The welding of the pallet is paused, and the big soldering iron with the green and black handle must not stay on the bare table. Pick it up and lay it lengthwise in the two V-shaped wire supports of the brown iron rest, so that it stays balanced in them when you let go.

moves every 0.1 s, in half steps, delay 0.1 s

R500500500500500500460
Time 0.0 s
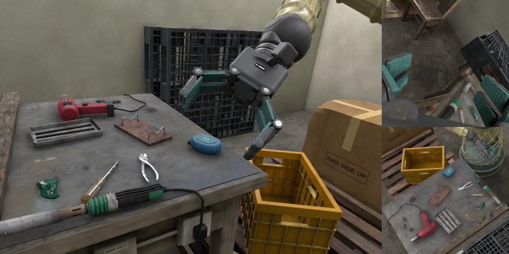C522 R509537336443551436418459541112e602464469

R487506509499504498460
R469514525495510495460
R453522539492518490460
R445528546489524487475
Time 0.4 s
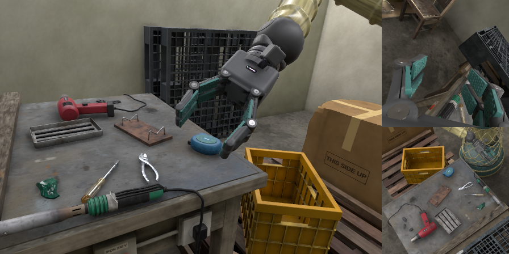C522 R505539340441551438419463546063e601465470

R443530545487528486500
R446530542487528486500
R446530540487528486500
R449530537487528486500
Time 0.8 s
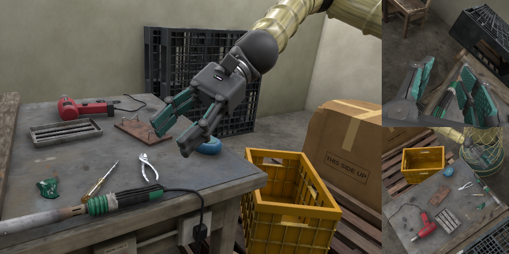C522 R493545350435553445427476564051e599475473

R450534535487530486500
R446538534487530486500
R445544529487528486500
R445548523489526487500
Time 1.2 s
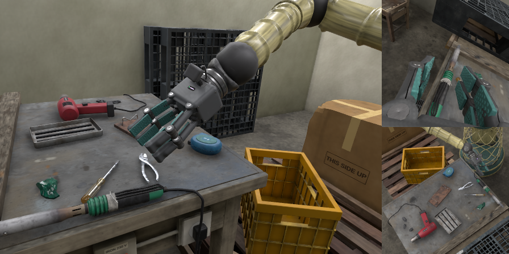C522 R481553357430555454441491580051e594486474

R451550514490522489500
R460548502494514492500e469552486
R476534498497508497500e481538493
R490514498e491516496
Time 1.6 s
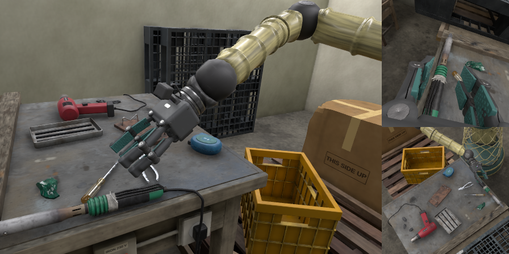C522 R472564359429558460451500587051e588496472

Re498504500
hold
hold
R493510494
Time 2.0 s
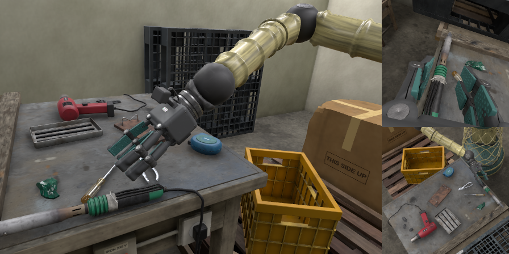C522 R471565359428557461452500588051e587499471

R485524488
R476542481
R470550480
R472550480
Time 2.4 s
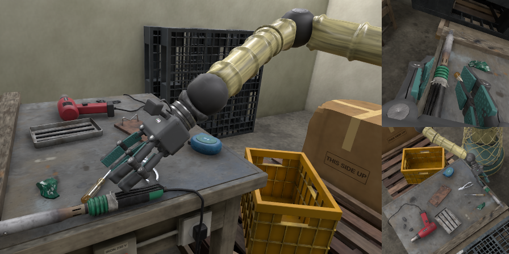C522 R467571357428558461452500588051e583502469

R475546483
R479538486
R484528490
R491516494
